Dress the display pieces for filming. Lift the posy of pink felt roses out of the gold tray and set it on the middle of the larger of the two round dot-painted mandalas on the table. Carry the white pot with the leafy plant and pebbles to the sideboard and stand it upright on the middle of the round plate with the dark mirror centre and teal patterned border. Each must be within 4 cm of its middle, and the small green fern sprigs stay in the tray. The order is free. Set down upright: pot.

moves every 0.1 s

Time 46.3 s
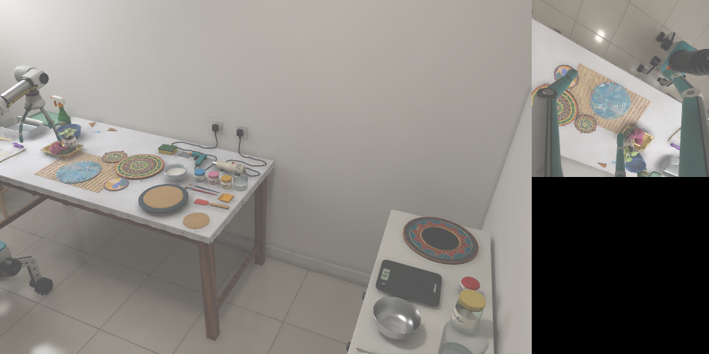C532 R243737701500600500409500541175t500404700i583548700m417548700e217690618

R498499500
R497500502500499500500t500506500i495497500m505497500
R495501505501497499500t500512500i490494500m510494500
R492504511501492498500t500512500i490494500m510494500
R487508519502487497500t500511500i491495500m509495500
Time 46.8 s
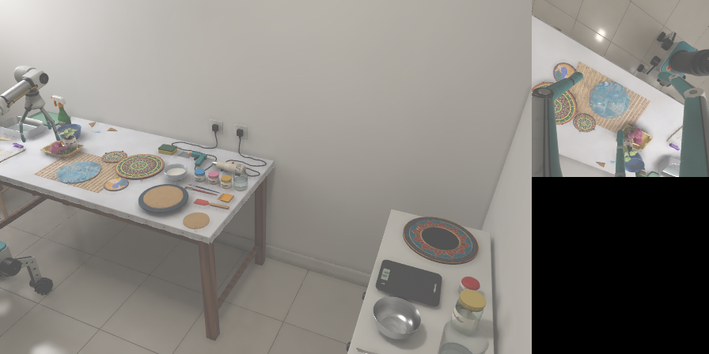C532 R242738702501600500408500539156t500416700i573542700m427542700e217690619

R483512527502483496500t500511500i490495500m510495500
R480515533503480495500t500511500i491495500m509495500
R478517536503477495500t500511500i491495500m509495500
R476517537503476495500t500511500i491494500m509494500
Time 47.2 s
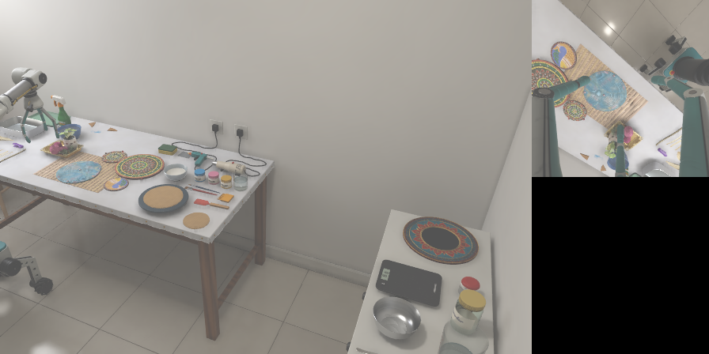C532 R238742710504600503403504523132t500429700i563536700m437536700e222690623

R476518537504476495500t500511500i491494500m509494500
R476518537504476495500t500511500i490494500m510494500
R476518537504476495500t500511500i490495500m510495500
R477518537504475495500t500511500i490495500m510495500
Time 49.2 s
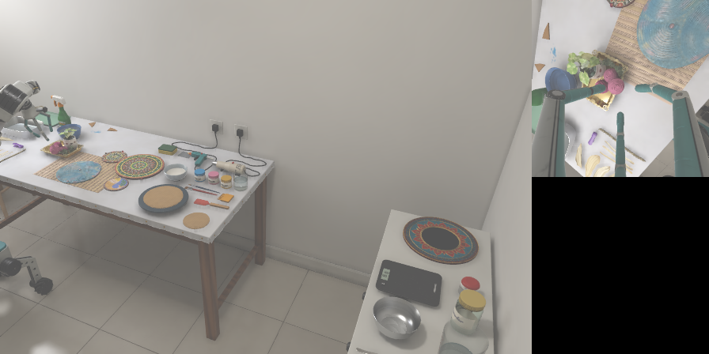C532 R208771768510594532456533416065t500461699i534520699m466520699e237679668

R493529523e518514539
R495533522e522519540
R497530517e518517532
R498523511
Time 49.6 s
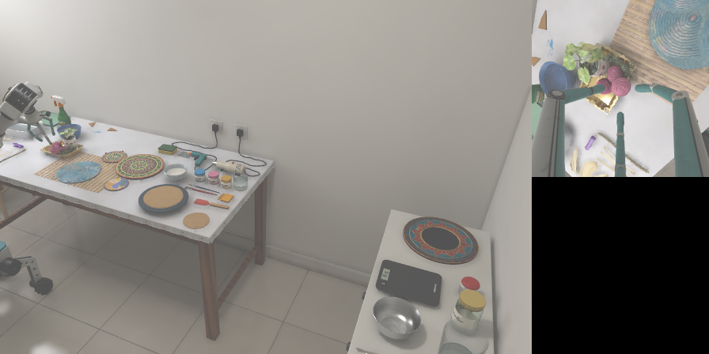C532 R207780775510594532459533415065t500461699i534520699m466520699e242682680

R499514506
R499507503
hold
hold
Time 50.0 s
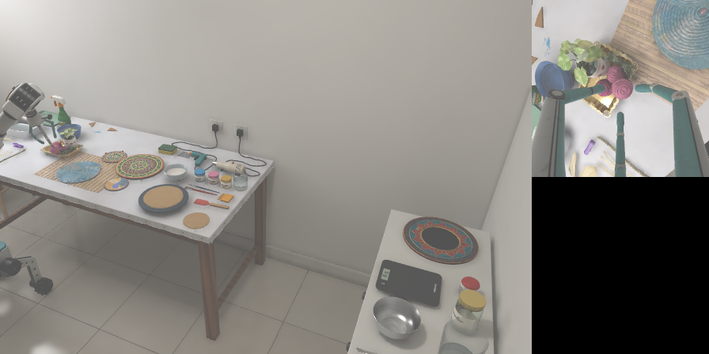C532 R207785777510594533459534415065t500461699i534520699m466520699e243683683

hold
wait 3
R498497499
hold
hold
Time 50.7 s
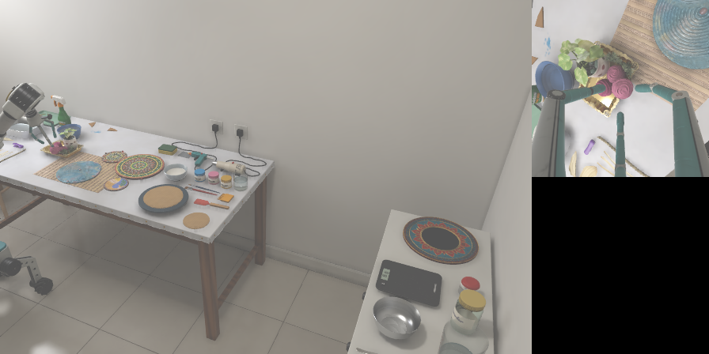C532 R207784777510594533459534415065t500461699i534520699m466520699e243683683

hold
R498499500
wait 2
R500504499e506506502
R501511499500501500500e510511505
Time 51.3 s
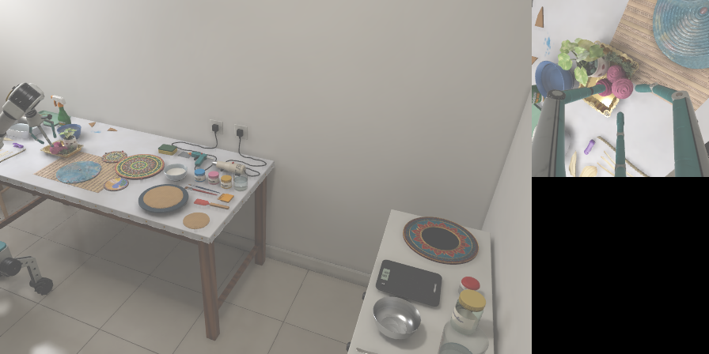C532 R206785777510594533459534415065t500461699i534520699m466520699e243683683

R502519501e514516511
R502525504e512515516
R502528506e510513519
R502528508e510515521
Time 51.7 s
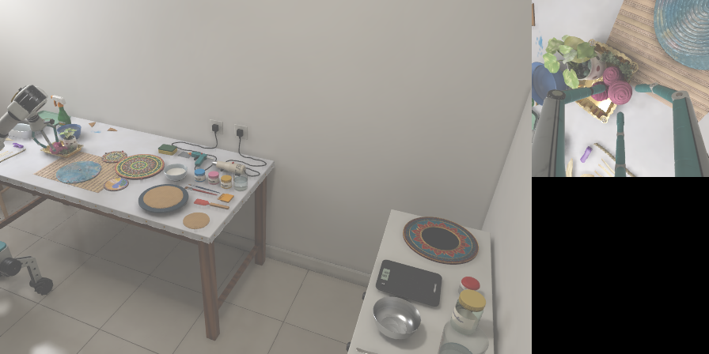C532 R207792778510594533458534416065t500461699i534520699m466520699e246686687

R501524507e511517519
R501518506e511517515
R500511504e509512508
Re506508504
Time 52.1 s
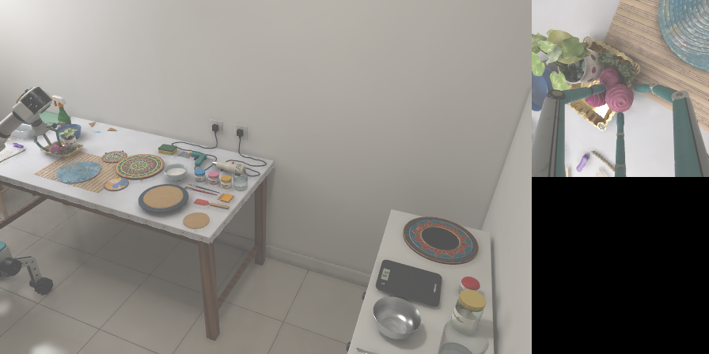C532 R208799780510594532458533416065t500461699i534520699m466520699e248690693

hold
hold
hold
Rt500503500i498498500m502498500
Rt500505500i496497500m504497500
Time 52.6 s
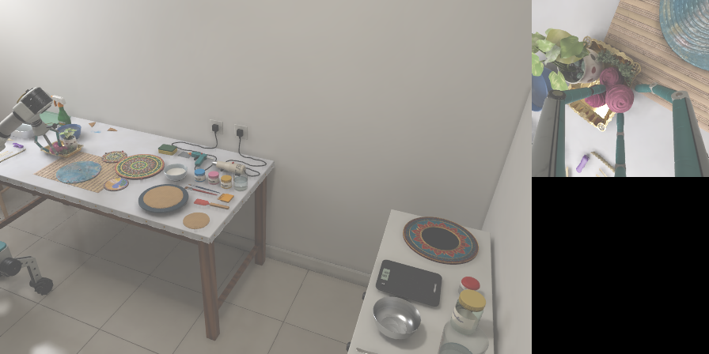C532 R208799780510594533458534416062t500462699i533519699m467519699e249691693

Rt500505500
Rt500505500i496498500m504498500
Rt500505500i495498500m505498500
Rt500505500i495498500m505498500
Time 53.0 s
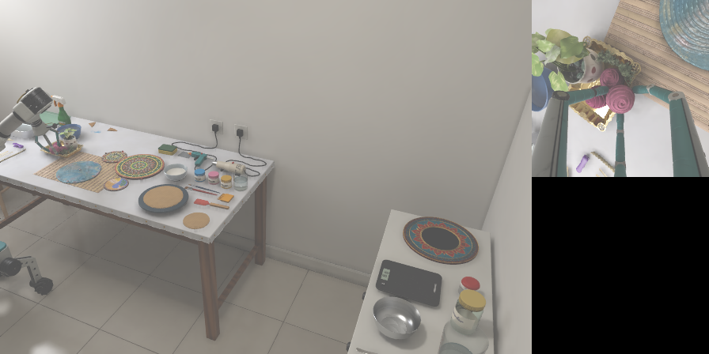C532 R208799781510594533458534416052t500468700i528516700m472516700e249691693

Rt500499500i499500500m504497500
Rt500504499i495497499m505497499
R499498499t500505499i494496499
R497493499
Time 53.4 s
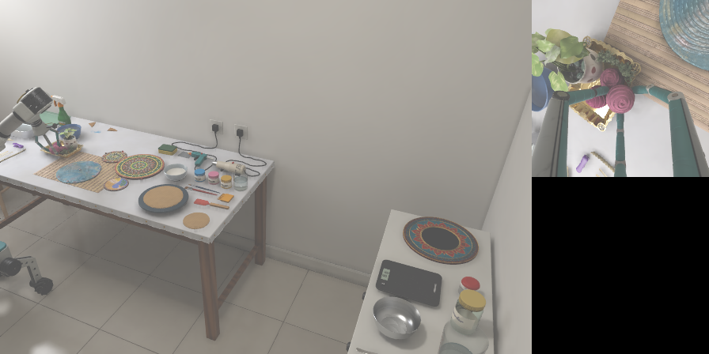C532 R208799780510594533458534416050t500469699i527516700m473516700e249691693

R495488498500501500500
R492481496
R490475494i495496498
R487470489
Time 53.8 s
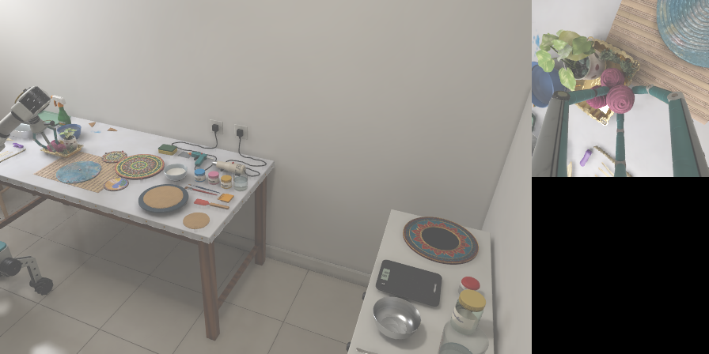C532 R206794779510594533457534416049t500469699i527516699m473516700e248689691

R484467484
R484467477
R485469472
R490474469
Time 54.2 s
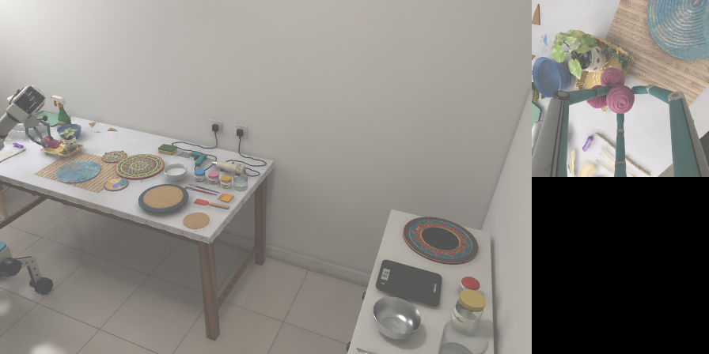C532 R202784773510594533457534416049t500469699i527515699m473515700e246686684

R494479468e508511467
R497485474
R498490480
R499494488
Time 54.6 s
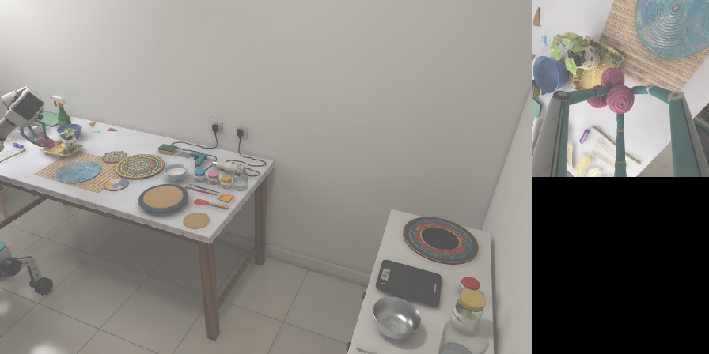C532 R201780765510594533457534416049t500469699i527515699m474515700e248689675

hold
hold
hold
hold
R504499497501501499500
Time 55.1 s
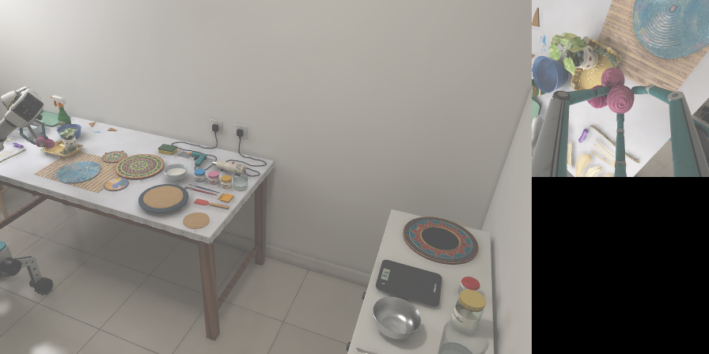C532 R201779764510594533457534416048t500470699i527515699m474515700e248689673

R511499494502502498500i496498500m504497499
R525499487503504497500
R538498481505506496500
R550499476506508495500
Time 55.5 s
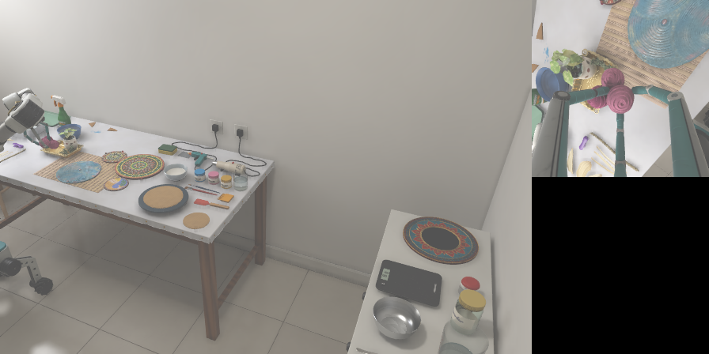C532 R210779760514592535455538419048t500470699i526516699m474515699e251694666

R558500474507508495500e529580445
R564501475506508494500e530599452
R567503478506508494500e528619463
R568504483506509493500
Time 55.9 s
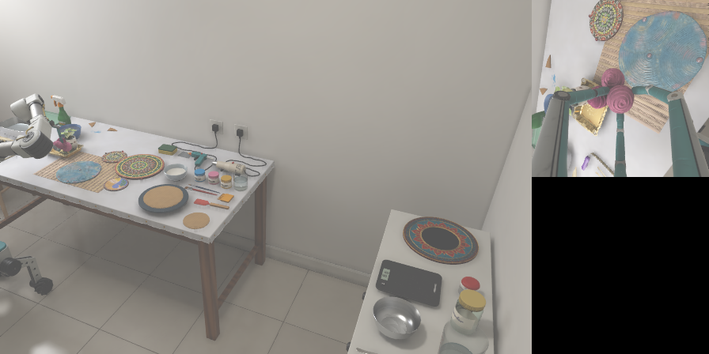C532 R231779753522589541450546426048t500470699i526516699m474515699e260722650

R567505488507510493500i497496499
R567507493507510493500e502631508
R568508496506510494500e492606504
R570509497505510494500e486575494
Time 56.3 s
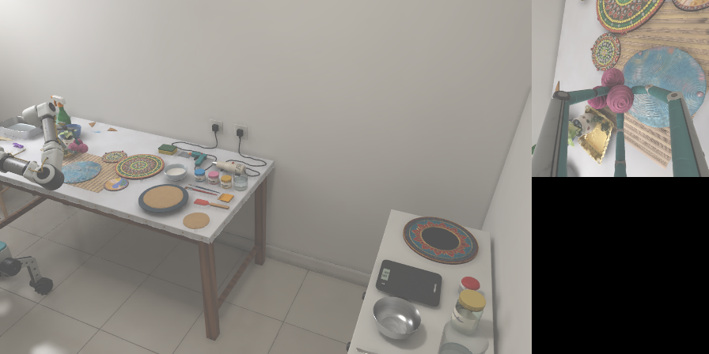C532 R253781751531584546447555435047t500470699i526515699m474515699e263763649

R572509496505510494500e482553485
R572509496505510494500e482543484
R573508497506509493500e482538487
R572508497506509493500
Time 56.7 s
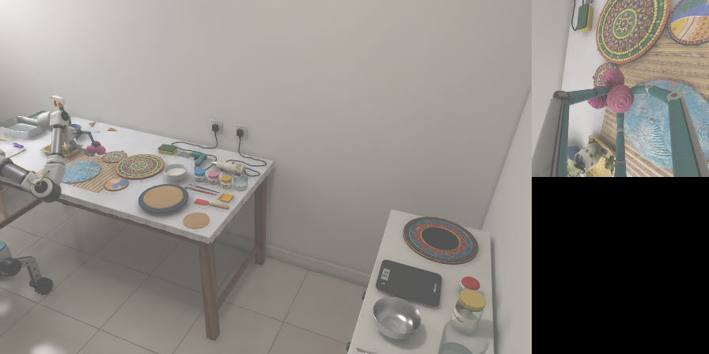C532 R273784750538580547444560443047t500470699i526515699m475515699e257777646

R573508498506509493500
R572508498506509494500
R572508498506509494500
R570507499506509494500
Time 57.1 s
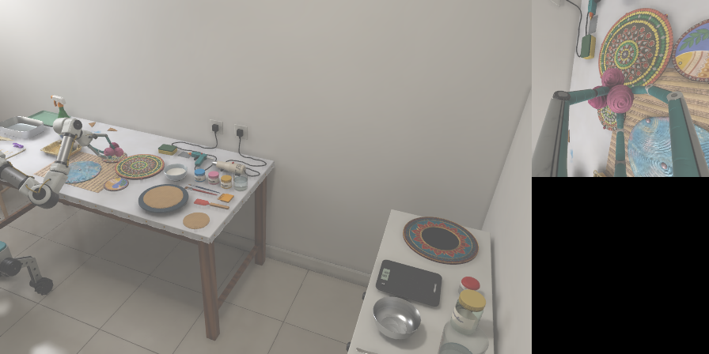C532 R299787750548574548443567453047t500470699i526514699m475515699e254785644

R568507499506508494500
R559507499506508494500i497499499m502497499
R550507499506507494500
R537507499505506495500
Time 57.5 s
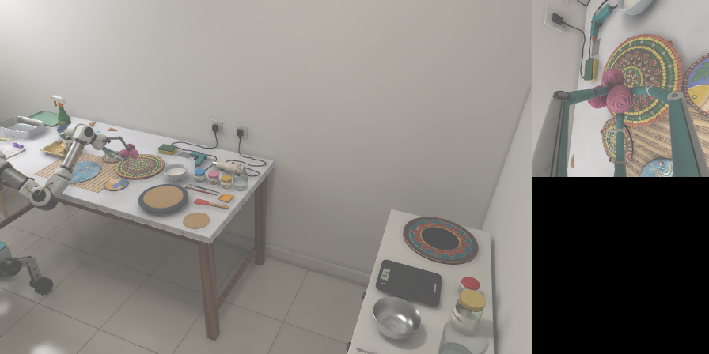C532 R316789750555569548443572461047t500470699i526515699m474514699e253788644

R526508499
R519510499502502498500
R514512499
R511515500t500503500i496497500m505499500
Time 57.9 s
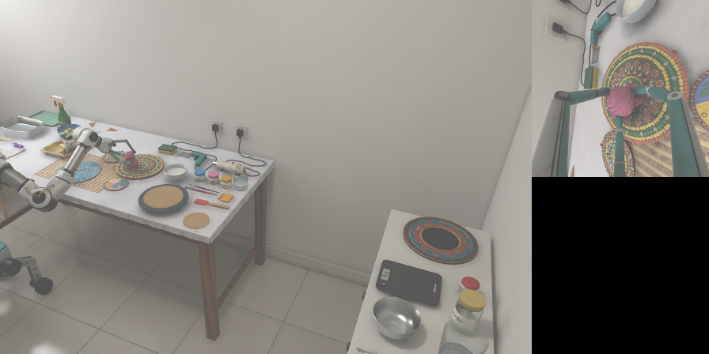C532 R325792750558566548444575465044t500472699i526514699m474513699e252790644

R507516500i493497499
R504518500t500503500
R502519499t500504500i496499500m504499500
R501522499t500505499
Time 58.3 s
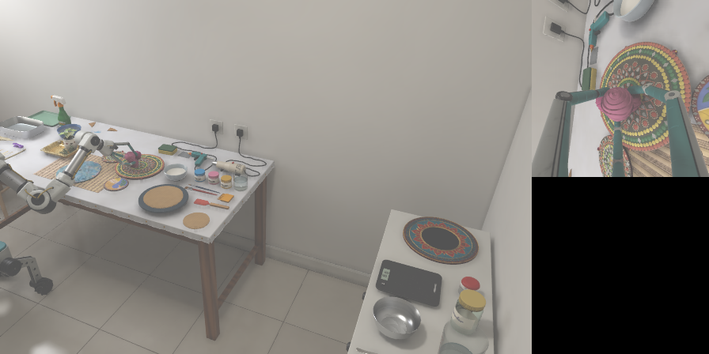C532 R327796750559565549445576466039t500473700i523509698m476507699e250792644

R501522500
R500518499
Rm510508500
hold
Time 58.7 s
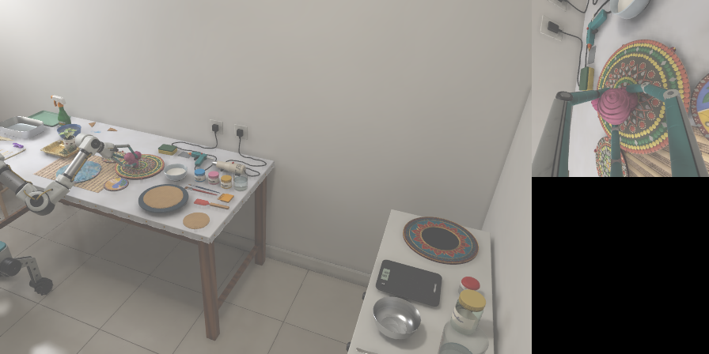C532 R327799750559564549445576466039t500474699i525505698m473502698e249794644

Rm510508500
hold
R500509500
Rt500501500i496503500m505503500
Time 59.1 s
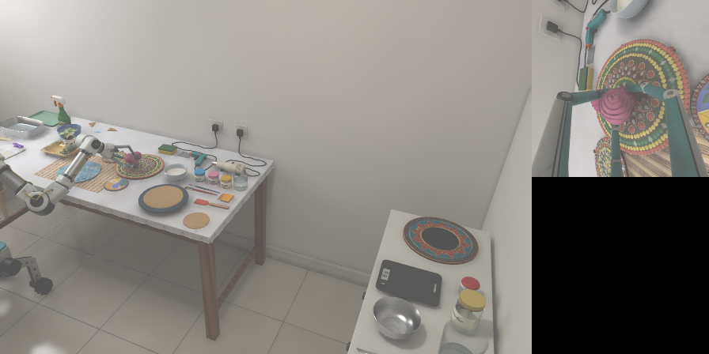C532 R327800750559565549445576466038t500476699i524504698m473502698e249795644

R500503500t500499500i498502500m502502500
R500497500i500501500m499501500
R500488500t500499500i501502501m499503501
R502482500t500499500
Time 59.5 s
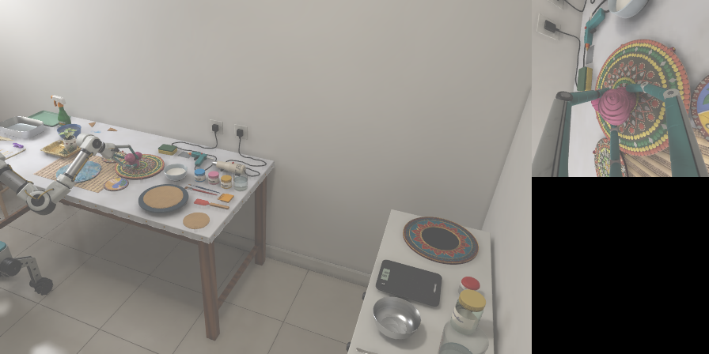C532 R327800750558566548444575465040t500475699i525504698m471500698e249794644

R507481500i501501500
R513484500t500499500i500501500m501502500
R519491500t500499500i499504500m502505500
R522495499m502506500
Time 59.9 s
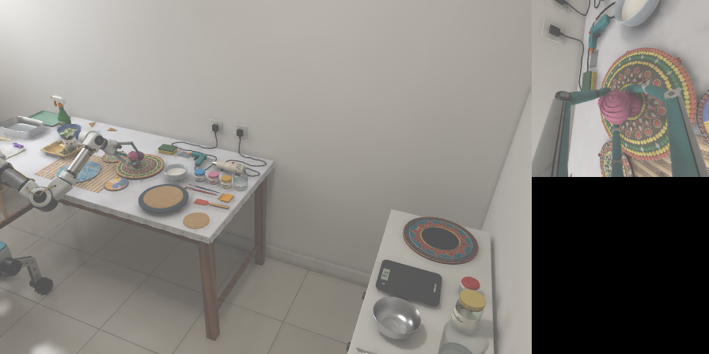C532 R332795750558566548444575465041t500473699i525508698m473506698e252790645

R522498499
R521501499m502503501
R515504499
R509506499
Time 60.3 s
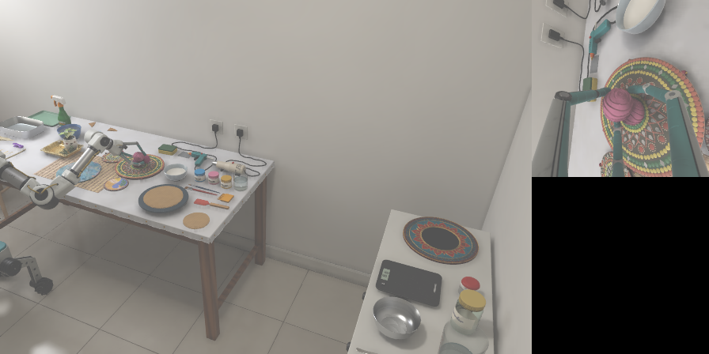C532 R338795750558566548444575465041t500473699i525509698m474507699e254788646

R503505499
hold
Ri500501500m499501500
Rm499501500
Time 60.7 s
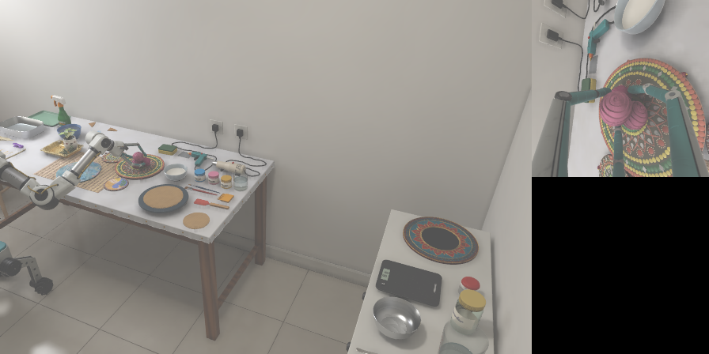C532 R339797750558566548444575465041t500473699i525509698m474509699e253788646

hold
hold
hold
R498498500t500494500i505504500m495505500
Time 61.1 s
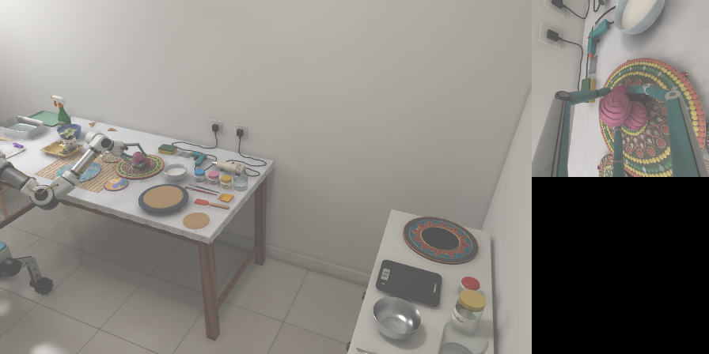C532 R339797750558566548444575465042t500473699i525510698m473509699e253788646

R497498500t500488501i510508501m489511500
R496497500t500484501i513511501m484516500
R496497500t500483500i514511500m481518499
R495497499t500483499i515510500m480518498
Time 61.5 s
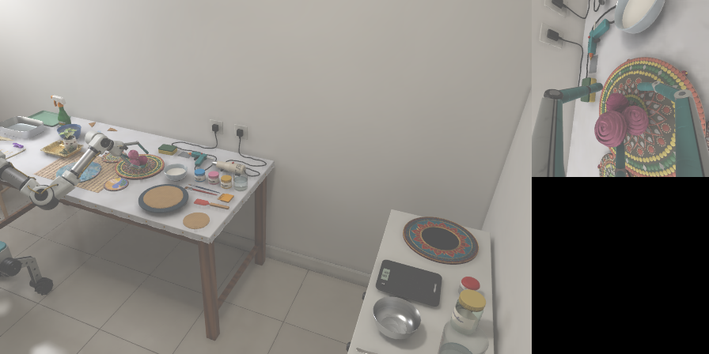C532 R338797750558566548444575465087t500452700i541523699m453528699e253788646

R495497499t500489500m490508500
R494496498m500499501
R494495497m505494501
R494495497i500501500m504495501
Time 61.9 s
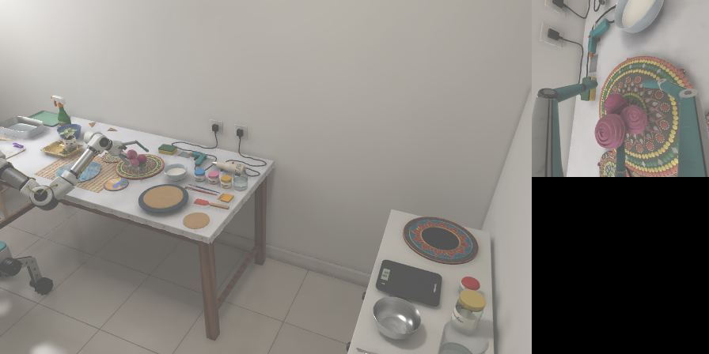C532 R337796749558566548444575465101t500444700i549528699m449530699e253788646

R493495497m502498500
R493495497
R492494496m501500500
R492493495
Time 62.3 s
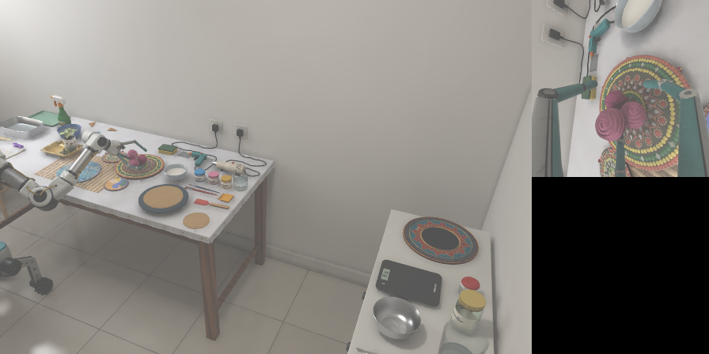C532 R335795749558566548444575465100t500444700i548528699m451528699e253789645

R491493495
R491493495
R490493495
R490492495
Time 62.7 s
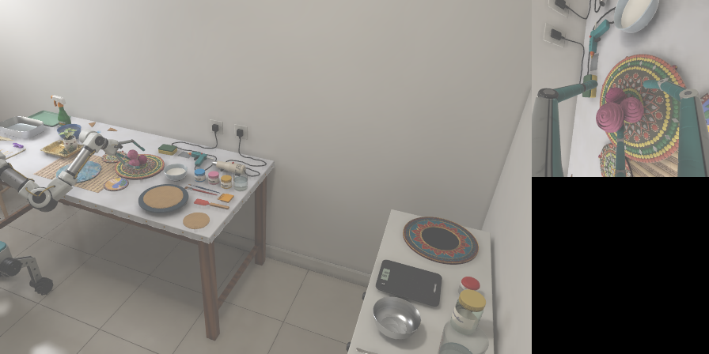C532 R333793747558566548444575465100t500444700i548528699m451528699e252790644

R490491495
R490491495
R491490494
R491491494
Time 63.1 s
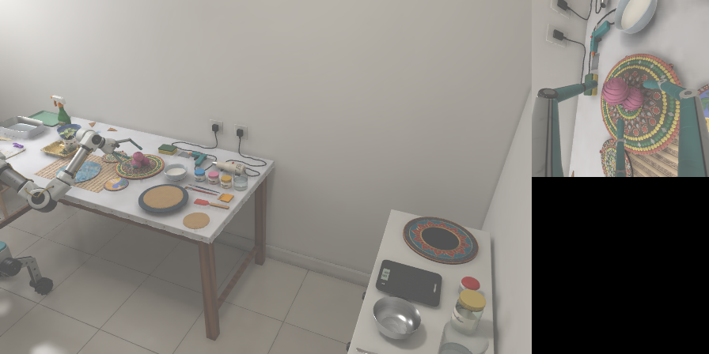C532 R330791745558566548444575465100t500444700i548528699m451528699e251790643

R493492495
R495494497
hold
hold
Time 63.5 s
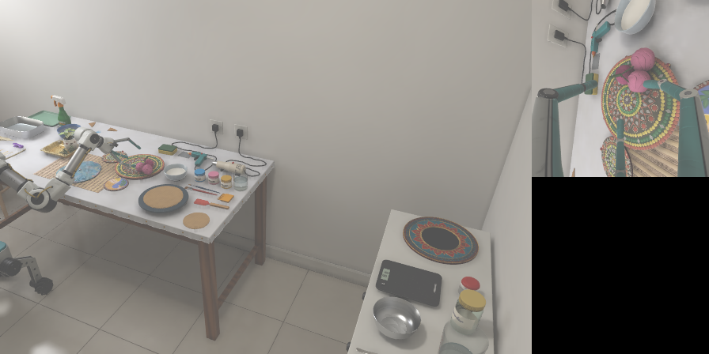C532 R329790744558566548444575465100t500444700i548528699m451528699e251790643

hold
R500496500498499501500t500497500i503501500m498501500
R502494500496497503500t500491500i508504500m493504500
R505490499491493506500t500487500i512507500m488507500
R509486499488490508500t500487500i512507500m488507500
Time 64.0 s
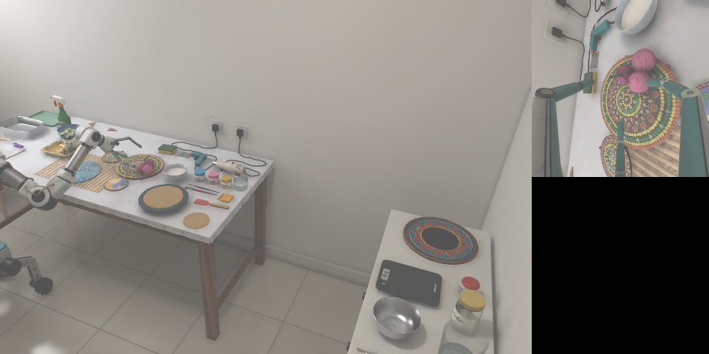C532 R329789745555569547443572461117t500434700i556532700m444533700e253786644

R511483499484488510500
R513482499483487511500
R513484498482486512500
R514486497482486512500
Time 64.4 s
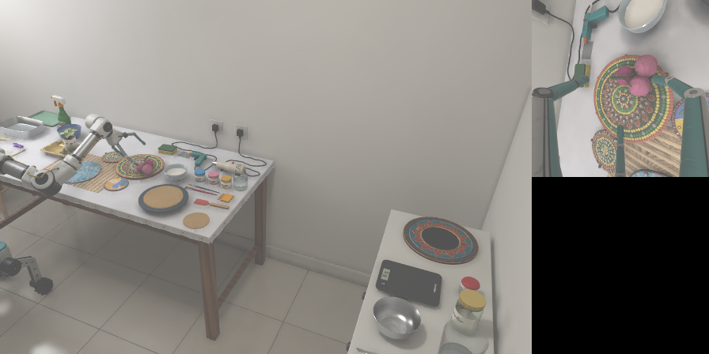C532 R332786744540583540442556441134t500427700i564537700m437537700e261765646

R516488495482487512500
R518489493482487511500
R520491494483488511500
R519494499483487511500
